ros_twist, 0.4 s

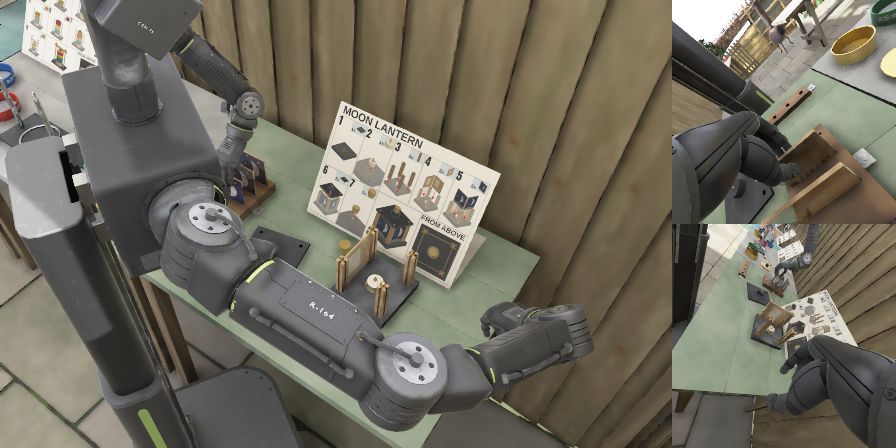R 503 -361 1055, 0 0 -100, -3 100 0, 18, tips 12 17 105, 13 61 105, 5 36 62, -8 33 55, -18 33 50. L 232 367 904, 1 1 -100, 87 49 1, 15, tips 13 -25 104, 17 -53 105, 3 -53 106, -10 -53 102, -23 -55 92. Base. Camera 18 -743 2020, 27 59 -76, 91 -41 1

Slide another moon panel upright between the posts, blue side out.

right_twist: {linear: {x: 0.000, y: 0.000, z: 0.000}, angular: {x: 0.00, y: 0.00, z: 0.00}}
right_gripper: {position: 0.018}
right_thumb: {thumb_x: 0.000, thumb_y: 0.000, thumb_z: 0.000}
right_index: {index_x: 0.000, index_y: 0.000, index_z: 0.000}
right_middle: {middle_x: 0.000, middle_y: 0.000, middle_z: 0.000}
right_ring: {ring_x: 0.000, ring_y: 0.000, ring_z: 0.000}
right_little: {little_x: 0.000, little_y: 0.000, little_z: 0.000}
left_twist: {linear: {x: 0.000, y: 0.000, z: 0.000}, angular: {x: 0.00, y: 0.00, z: 0.00}}
left_gripper: {position: 0.000}
left_thumb: {thumb_x: 0.000, thumb_y: -0.015, thumb_z: 0.000}
left_index: {index_x: 0.000, index_y: 0.021, index_z: 0.000}
left_middle: {middle_x: 0.000, middle_y: 0.020, middle_z: 0.000}
left_ring: {ring_x: 0.000, ring_y: 0.021, ring_z: 0.000}
left_little: {little_x: 0.000, little_y: 0.017, little_z: 0.000}
cmd_vel: {linear: {x: 0.000, y: 0.000}, angular: {z: 0.000}}
